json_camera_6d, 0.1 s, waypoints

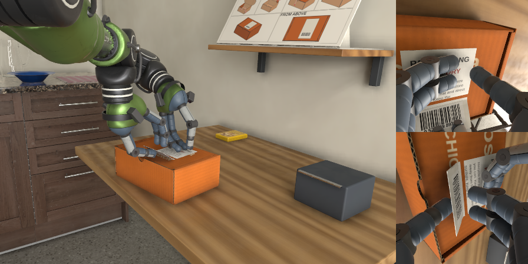R -97 31 753, 44 61 66, 54 -77 35, 14, tips 0 -17 146, 12 15 147, -12 14 147. L -34 30 799, 28 96 -3, 67 -22 -71, 12, tips 0 17 145, 12 -12 145, -12 -12 145. Base. Camera 1135, 3 -97 -26
{"right": {"position": [-0.097, 0.031, 0.753], "rotation": [-0.719, -0.197, 0.667, 0.536, -0.769, 0.350], "gripper": 0.014, "thumb": [0.000, -0.017, 0.146], "index": [0.012, 0.015, 0.147], "middle": [-0.012, 0.014, 0.147]}, "left": {"position": [-0.034, 0.030, 0.799], "rotation": [0.683, -0.180, 0.708, 0.674, -0.217, -0.706], "gripper": 0.012, "thumb": [0.000, 0.017, 0.145], "index": [0.012, -0.012, 0.145], "middle": [-0.012, -0.012, 0.145]}, "base": [0.000, 0.000, 0.000]}

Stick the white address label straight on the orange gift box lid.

{"right": {"position": [-0.106, 0.030, 0.742], "rotation": [-0.720, -0.198, 0.666, 0.537, -0.767, 0.352], "gripper": 0.013, "thumb": [0.000, -0.015, 0.144], "index": [0.012, 0.015, 0.147], "middle": [-0.012, 0.014, 0.147]}, "left": {"position": [-0.034, 0.034, 0.799], "rotation": [0.690, -0.177, 0.702, 0.671, -0.206, -0.712], "gripper": 0.021, "thumb": [0.000, 0.017, 0.145], "index": [0.012, -0.021, 0.149], "middle": [-0.012, -0.020, 0.148]}, "base": [0.001, 0.000, 0.000]}
